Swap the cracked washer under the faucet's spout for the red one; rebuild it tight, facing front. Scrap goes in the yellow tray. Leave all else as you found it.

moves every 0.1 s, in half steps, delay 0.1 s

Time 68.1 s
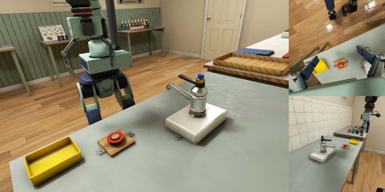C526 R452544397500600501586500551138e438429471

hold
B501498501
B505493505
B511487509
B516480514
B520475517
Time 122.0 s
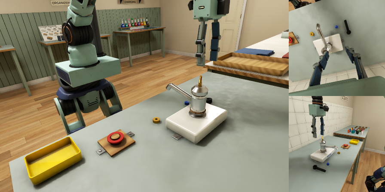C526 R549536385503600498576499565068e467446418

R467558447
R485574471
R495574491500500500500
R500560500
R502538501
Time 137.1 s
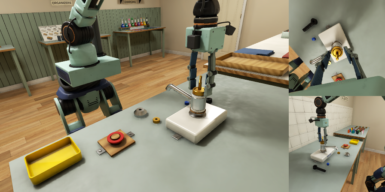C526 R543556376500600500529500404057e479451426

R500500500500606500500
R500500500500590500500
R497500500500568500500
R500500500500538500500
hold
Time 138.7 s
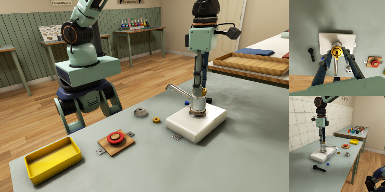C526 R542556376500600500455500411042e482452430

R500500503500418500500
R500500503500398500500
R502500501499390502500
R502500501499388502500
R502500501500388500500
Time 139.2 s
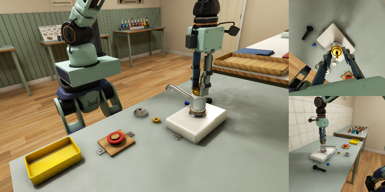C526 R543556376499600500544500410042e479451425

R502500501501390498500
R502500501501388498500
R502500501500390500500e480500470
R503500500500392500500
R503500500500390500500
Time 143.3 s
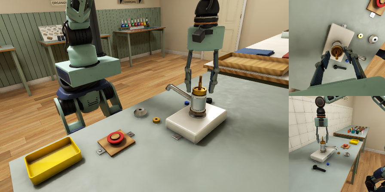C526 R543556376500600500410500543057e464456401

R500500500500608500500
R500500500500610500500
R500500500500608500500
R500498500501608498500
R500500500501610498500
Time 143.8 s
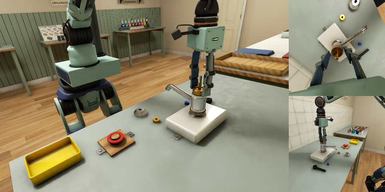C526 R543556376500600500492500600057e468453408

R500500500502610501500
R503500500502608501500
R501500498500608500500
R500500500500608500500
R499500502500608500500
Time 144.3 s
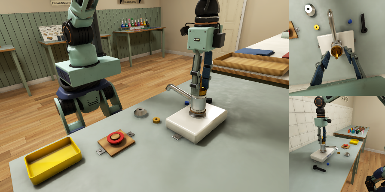C526 R543556375500600500582500557057e472451415

R500500500500610500500e508496519
R500500500500610500500
R499500502501610498500
R500500503501608498500
R499500502500610500500
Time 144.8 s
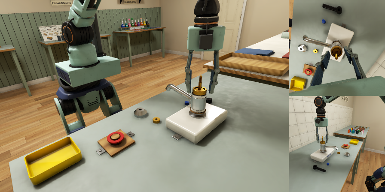C526 R543556376500600500591500458057e475451421

R500500500500608500500
R499500502500608500500
R499500502502610501500
R499500502502610501500
R500500500500606500500
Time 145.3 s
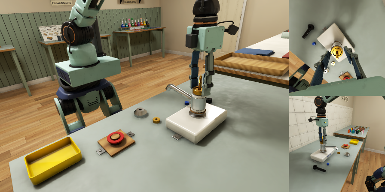C526 R543556376500600500510500400057e480451427

R500500500500592500500
R500500500500570500500
R500502500500538500500
R500502500
hold
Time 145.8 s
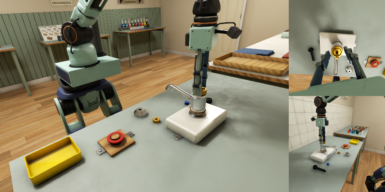C526 R542556376500600500448500415057e482452431

R500500500500498500476
hold
hold
hold
hold
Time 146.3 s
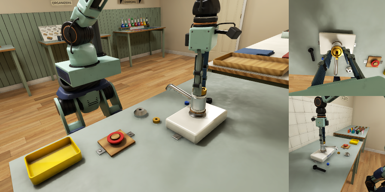C526 R542556376500600500449500414043e482452431

hold
hold
hold
R502500501500476500500
R502498501500448500500
R502498501500422500500
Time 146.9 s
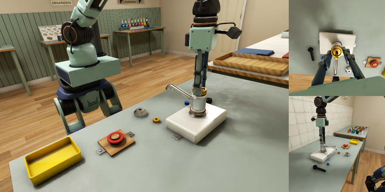C526 R542556376500600500460500408042e481452430

R502498501498406499500
R502498501498398499500
R502498501498394499500
R502498501498394499500e479496474
R502496501498396499500
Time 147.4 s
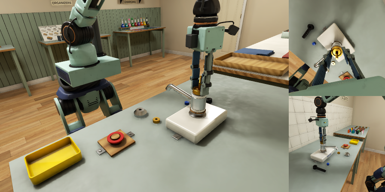C526 R542556376500600500548500412042e477451424

R502496501498396499500
R502496501498396499500
R502496501500398500500
R502496501500398500500
R502496501500396500500
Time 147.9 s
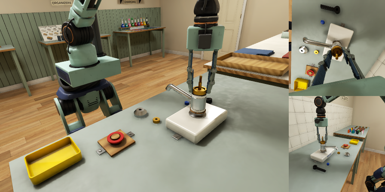C526 R543556376500600500600500491042e473451418

R500496500500396500500
R500494500500396500500
R500494500500396500500
R500494500500398500500
R500494500500398500500
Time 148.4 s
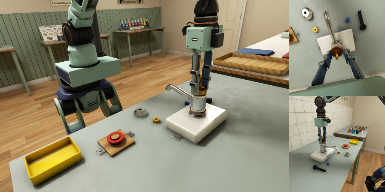C526 R543556376500600500562500578043e470452412

R500494500500398500500e484508472
R498494499499398502500
R498494499500396500500
R498494499498396499500
R498492499498398499500
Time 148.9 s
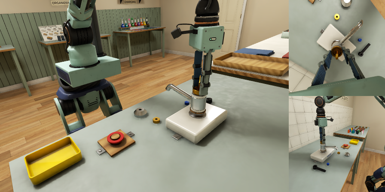C526 R543555376500600500469500595043e466454406

R498492499500396500500
R498492499500396500500
R500492497498398499500
R500492497498396499500
R500492497498398499500e487514475
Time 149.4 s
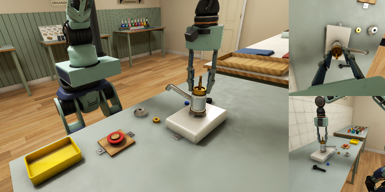C526 R543555376500600500404500526042e463457400

R500492497500398500500e487516475
R500492497500398500500e488516476
R500492500498398499500e489514479
R500492500498402499500e489514481
R500492500498414499500e491514483
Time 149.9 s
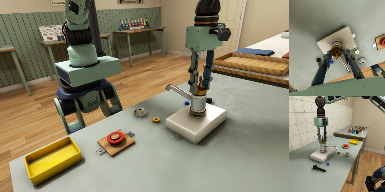C526 R543555376500600500424500435042e459462393

R501492498498434499500
R501492498500464500500
R500492500500488500500
hold
hold
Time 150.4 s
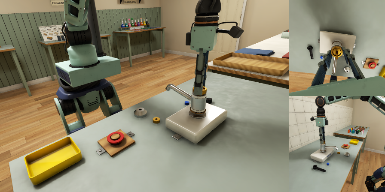C526 R543555376500600501456500410042e459464391

R500496500
R500500500498502499515
hold
R500502500
hold
hold
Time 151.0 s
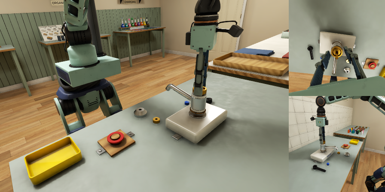C526 R543555376500600500455500411058e459464391

hold
hold
hold
R500500500500524500500
R497500500500550500500
R499498502500574500500
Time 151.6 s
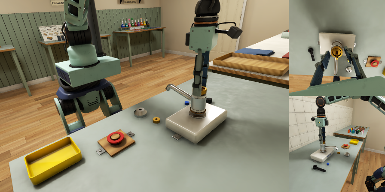C526 R543555376500600500439500421058e459462392

R499500502500592500500
R500500500500598500500
R500500500501600498500
R501498498501600498500
R500498500500596500500
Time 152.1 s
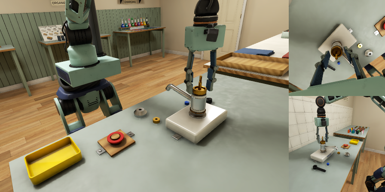C526 R542555376500600500400500501058e462457398

R501498498500582500500
R500500500500562500500
R500500500500534500500
R500500500500512500500
R500500500
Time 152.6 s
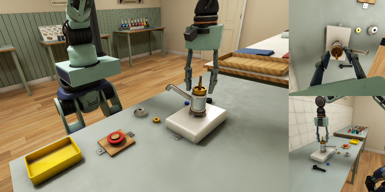C526 R543555376500600500412500547058e464455402

R500500500500498500476
hold
hold
hold
hold
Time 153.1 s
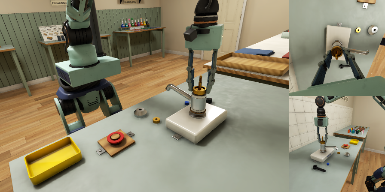C526 R543555376500600500412500547042e464455402

hold
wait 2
R500500500500476500500e494508488
R500498500500448500500
R500498497500424500500
R500496497499408502500
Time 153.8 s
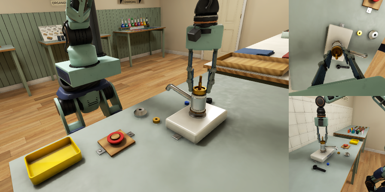C526 R543555376500600500402500521042e462457399

R500498500499404502500
R500496500500400500500
R500496500500400500500
R500496500500404500500
R499498502500416500500
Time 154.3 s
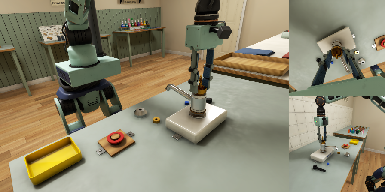C526 R543554376500600500425500434042e460461394

R500500500500438500500
R500498500500464500500
hold
hold
R500500500
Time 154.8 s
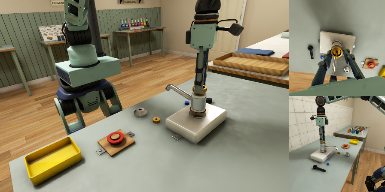C526 R543554376500600500456500410042e459463392

R500498500500502500500
R500486500500508500500
R500468500500518500500
R500444503500540500500e496480515
R499428504500562500500
R494430521500582500500
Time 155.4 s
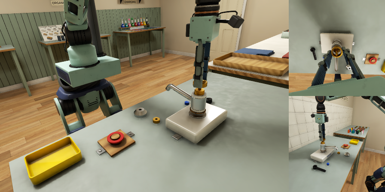C526 R543545376500600500436500423042e458458395

R489444544500596500500
R481468571500600500500
R476488587502600501500
R474498596502600501500
R474502599502602501500
